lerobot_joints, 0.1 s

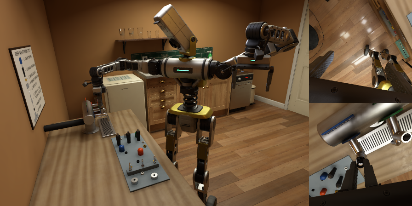R joints 87 98 -87 107 -90 90 -115, 318 -491 226, 0 0 -100, -82 -57 0, 14. L joints 1 119 19 108 124 -98 25, 330 374 423, 0 0 -100, 0 -100 0, 110. Torso joints 479. Base. Camera 1164 416 641, -81 -48 -34, -49 87 -5
{"right_j1.pos": 86.8, "right_j2.pos": 97.6, "right_j3.pos": -86.7, "right_j4.pos": 107.4, "right_j5.pos": -89.6, "right_j6.pos": 90.0, "right_j7.pos": -115.2, "right_grip.pos": 13, "left_j1.pos": 0.9, "left_j2.pos": 118.6, "left_j3.pos": 19.2, "left_j4.pos": 108.3, "left_j5.pos": 123.7, "left_j6.pos": -97.9, "left_j7.pos": 25.4, "left_grip.pos": 100, "t1.pos": 478.9, "forward.pos": 0.0, "left.pos": 0.0, "turn_left.pos": 0.0}

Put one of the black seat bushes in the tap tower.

{"right_j1.pos": 85.3, "right_j2.pos": 97.6, "right_j3.pos": -88.1, "right_j4.pos": 107.4, "right_j5.pos": -90.1, "right_j6.pos": 87.2, "right_j7.pos": -115.2, "right_grip.pos": 9, "left_j1.pos": 0.9, "left_j2.pos": 118.6, "left_j3.pos": 19.2, "left_j4.pos": 108.3, "left_j5.pos": 123.7, "left_j6.pos": -97.9, "left_j7.pos": 25.4, "left_grip.pos": 100, "t1.pos": 478.9, "forward.pos": -0.2, "left.pos": 0.0, "turn_left.pos": 0.0}
